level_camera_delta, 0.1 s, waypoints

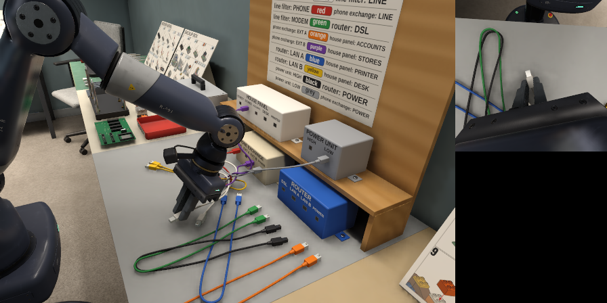R -100 450 548, -43 90 -8, -63 -24 74, 13. Base. Camera 486, 0 48 88, 100 -1 0

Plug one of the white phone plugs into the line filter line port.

R508471499492483492494 B500500500
